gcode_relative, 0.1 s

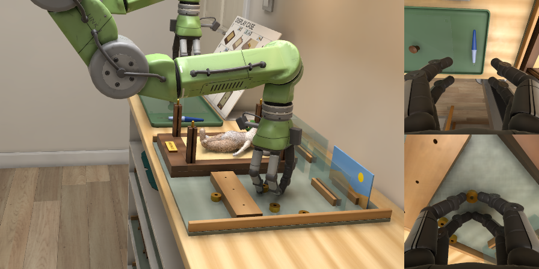R 527 -185 24, 3 -4 -100, 77 64 0, 15, tips 18 -15 146, 18 17 147, -18 7 144, -18 -7 144. L 441 297 160, -1 -1 -100, 0 -100 1, 62, tips 19 39 147, 18 -39 147, -18 -39 147, -18 39 147. Base. Camera 145 -1015 455, 25 91 -34, 97 -24 7

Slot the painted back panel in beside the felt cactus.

T1 G91 G1 X0.2 Y-0.3 Z0.7 A0.0 B0.0 C0.0 S16.7
T1 M100 (thumb) 0.0 -1.6 0.1
T1 M100 (index) 0.0 1.6 0.1
T1 M100 (middle) 0.0 1.9 0.6
T1 M100 (ring) 0.0 -1.2 0.1
T2 G91 G1 X7.6 Y-12.3 Z0.3 A0.0 B0.0 C3.5 S39.0
T2 M100 (thumb) 0.0 -3.7 0.0
T2 M100 (index) 0.0 3.4 0.0
T2 M100 (middle) 0.0 3.4 0.0
T2 M100 (ring) 0.0 -3.5 0.0
